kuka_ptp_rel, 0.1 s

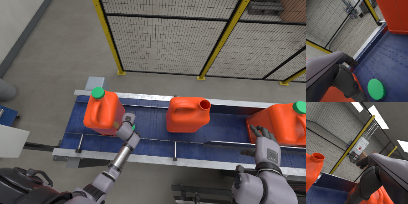R joints -10 13 136 4 -63 10, 460 -302 922, 43 0 -90, 90 0 43, 96, tips 15 -12 123, 26 105 124, 5 106 125, -16 106 122, -40 102 103. L joints -14 -7 85 -35 -40 27, 371 273 592, -6 18 -98, -97 -24 1, 96, tips 16 10 124, 26 -102 125, 5 -104 125, -11 -40 66, -27 -38 60. Torso joints 797. Base. Head 26 66. Camera 214 26 1497, 37 18 -91, 43 -90 0

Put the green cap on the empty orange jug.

R: PTP_REL {A1 0.04, A2 -0.05, A3 -0.02, A4 -0.01, A5 -0.01, A6 -0.04}
L: PTP_REL {A1 0.64, A2 0.14, A3 -3.09, A4 -2.97, A5 1.05, A6 4.17}
